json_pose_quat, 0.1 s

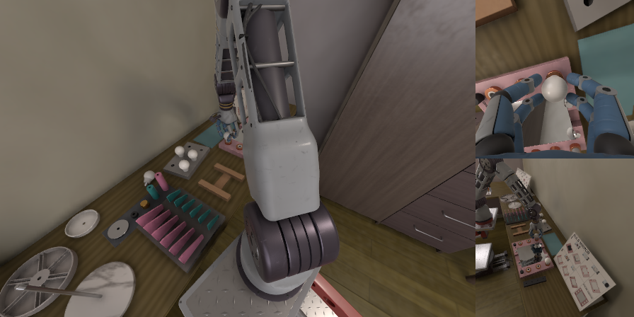R 781 -290 81, 0 0 -100, 100 -4 0, 38, tips 19 -27 146, 18 27 147, -18 27 146, -18 -27 146. Base. Camera 296 132 571, 49 -50 -72, -71 -70 0
{"arm": {"position": [0.781, -0.290, 0.081], "rotation": [0.000, -0.720, -0.694, 0.001], "gripper": 0.038, "thumb": [0.019, -0.027, 0.146], "index": [0.018, 0.027, 0.147], "middle": [-0.018, 0.027, 0.146], "ring": [-0.018, -0.027, 0.146]}, "base": [0.000, 0.000, 0.000]}

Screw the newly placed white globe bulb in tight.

{"arm": {"position": [0.781, -0.290, 0.080], "rotation": [0.000, -0.534, -0.845, 0.001], "gripper": 0.037, "index": [0.018, 0.026, 0.146], "middle": [-0.018, 0.026, 0.147]}}
